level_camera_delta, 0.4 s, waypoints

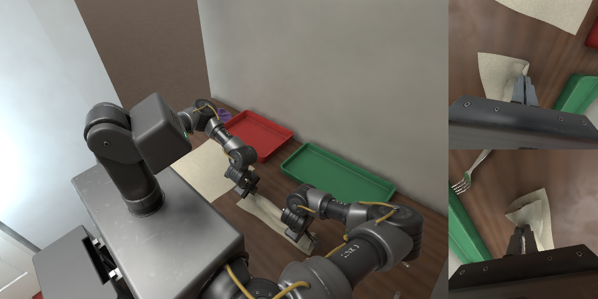R 222 886 451, 28 93 26, -68 38 -63, 8. L 50 885 648, 28 92 26, 67 -38 63, 2. Base. Camera 1755, -6 68 73, 100 9 0

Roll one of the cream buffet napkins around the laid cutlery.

R486516487512500486497 L485517486513500487498 B500500500
